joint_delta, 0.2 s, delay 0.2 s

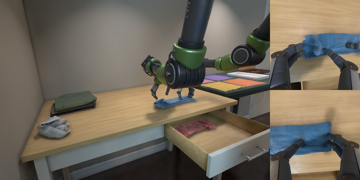R joints 1 23 63 38 -89 85, 599 -163 845, 0 -3 -100, 4 -100 3, 62, tips 0 -40 145, 12 39 147, -12 39 147. L joints -9 11 85 47 -79 89, 583 42 899, 25 -15 -96, -7 -99 14, 61, tips 0 40 146, 12 -38 147, -12 -39 147. Torso joints 721. Base. Camera -201 533 1184, 90 -36 -26, -38 -92 -5

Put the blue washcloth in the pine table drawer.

R499499498499502499502t500498500i500500500m500499500 L484624319513452629499t500500500i500500500m500500500 B500500500
